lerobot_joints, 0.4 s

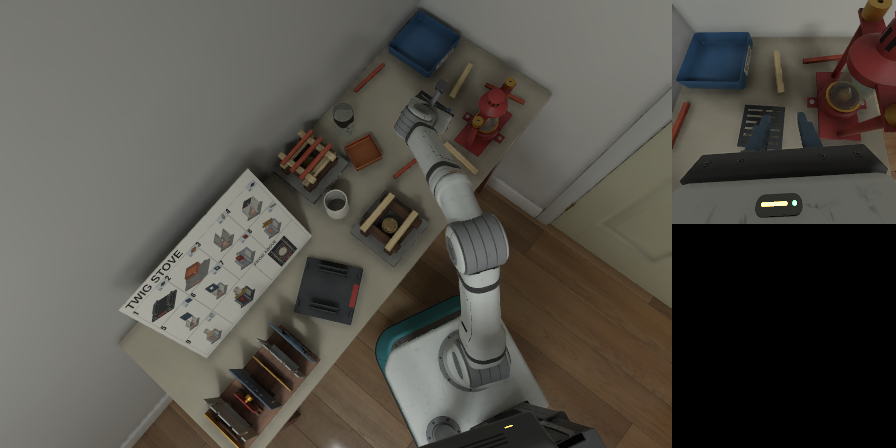R joints 9 25 96 129 -41 84, 672 -212 92, 34 -58 -74, -85 -52 1, 38. Torso joints 302. Camera 142 218 1340, 28 -4 -96, -42 -90 -9
{"j1.pos": 8.9, "j2.pos": 25.4, "j3.pos": 95.7, "j4.pos": 128.6, "j5.pos": -41.4, "j6.pos": 84.0, "grip.pos": 34, "t1.pos": 301.6}

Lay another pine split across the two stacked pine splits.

{"j1.pos": 15.5, "j2.pos": 34.6, "j3.pos": 84.4, "j4.pos": 128.2, "j5.pos": -35.9, "j6.pos": 77.5, "grip.pos": 34, "t1.pos": 301.6}
